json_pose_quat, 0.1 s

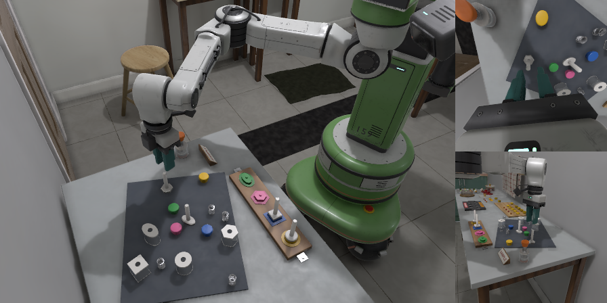R 817 -288 123, 0 1 -100, 7 100 1, 27. Base. Camera 1213 256 802, -55 -46 -70, -64 77 1
{"arm": {"position": [0.817, -0.288, 0.123], "rotation": [0.001, -0.034, -0.999, -0.003], "gripper": 0.027}, "base": [0.000, 0.000, 0.000]}

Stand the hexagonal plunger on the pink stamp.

{"arm": {"position": [0.820, -0.296, 0.106], "rotation": [-0.001, -0.034, -0.999, 0.000]}}
